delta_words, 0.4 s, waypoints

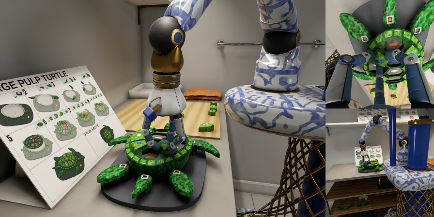R 6 241 489, -1 100 8, -62 -7 78, 27, tips 0 -21 146, 19 11 146, -20 11 146. Base. Camera 1149, 0 29 96, 100 1 0

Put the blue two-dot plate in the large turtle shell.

R right 0 ccw 1 close 1t500499500i501500500m499500500 B500501500
